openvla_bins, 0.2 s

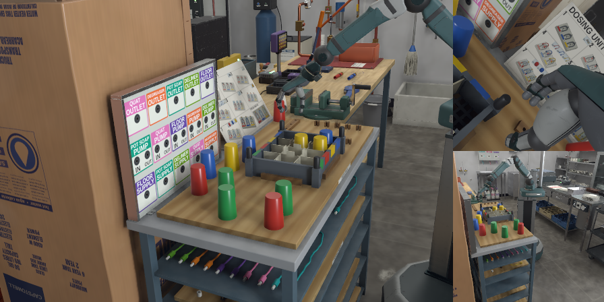R 251 -162 1800, 3 93 38, -95 -8 29, 57, tips 15 11 124, 24 82 126, 7 82 126. Base. Camera 689, -5 -93 -37

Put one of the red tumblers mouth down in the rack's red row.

126 114 163 128 140 135 151 128 128 128 128 128 128 128 128 128 128 128 128
